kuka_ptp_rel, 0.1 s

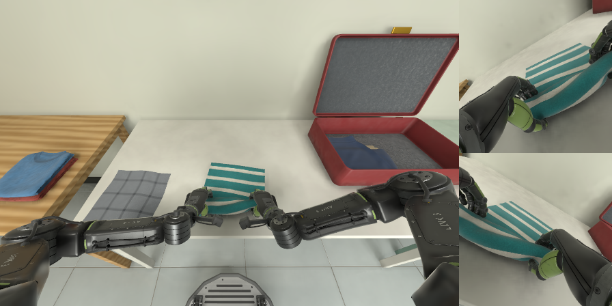R joints 70 39 -121 125 -5 -73 122, 392 -91 21, 21 20 -96, 98 0 21, 25, tips 17 36 121, 20 73 125, 4 79 124, -13 82 121, -27 83 110. L joints 42 43 -88 124 -7 -71 96, 399 81 23, 21 -20 -96, -98 1 -21, 60, tips 15 -8 125, 21 -83 126, 4 -83 125, -12 -83 122, -28 -84 109. Torso joints 414. Base. Head 0 46. Camera 102 0 624, 70 0 -72, 0 -100 0

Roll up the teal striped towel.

R: PTP_REL {A1 -0.22, A2 -0.10, A3 0.07, A4 -0.10, A5 -0.47, A6 -0.43, A7 0.17}
R: GRIP(4.6)
R: SET_thumb({thumb_x -0.6, thumb_y -4.2, thumb_z 2.6})
R: SET_middle({middle_x 0.0, middle_y -1.4, middle_z 0.3})
R: SET_ring({ring_x 0.0, ring_y -2.7, ring_z 0.0})
R: SET_little({little_x -0.5, little_y -1.9, little_z 0.0})
L: PTP_REL {A1 -0.06, A2 -0.06, A3 0.02, A4 -0.20, A5 -0.43, A6 0.17, A7 0.07}
L: GRIP(52.0)
L: SET_index({index_x 0.0, index_y 1.7, index_z 0.0})
L: SET_middle({middle_x 0.0, middle_y 1.3, middle_z 0.0})
L: SET_ring({ring_x 0.4, ring_y 1.3, ring_z 0.0})
L: SET_little({little_x 0.0, little_y 1.6, little_z 0.0})
